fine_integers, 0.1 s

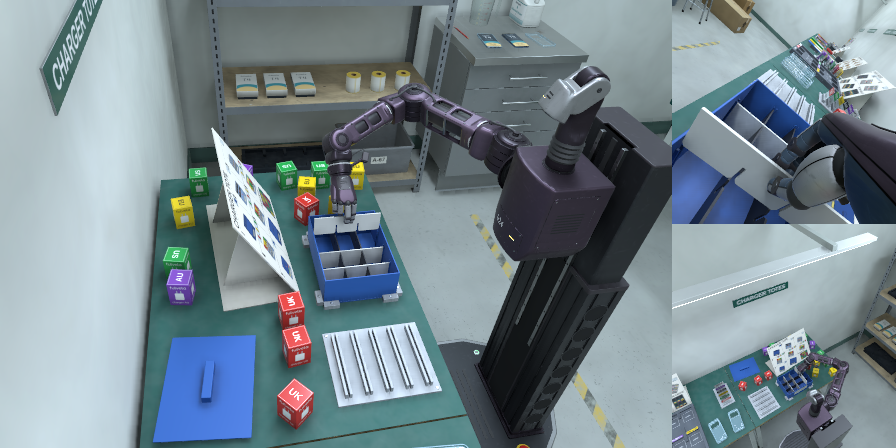R 448 -209 119, -3 13 -99, 1 99 13, 0, tips 12 34 104, 19 44 106, 5 45 105, -8 35 47, -19 35 42. Base. Camera 737 810 998, -19 -74 -65, -98 20 6
44815,-20872,11909,-68,-31076,-1980,0,1209,3362,10397,1925,4410,10561,460,4458,10473,-826,3529,4684,-1856,3521,4226,0,0,0

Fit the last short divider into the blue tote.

44840,-20878,11057,-75,-31084,-1967,0,1358,4851,9803,1808,3553,10239,474,3796,10160,-835,3498,4708,-1831,3523,4220,-5,12,0
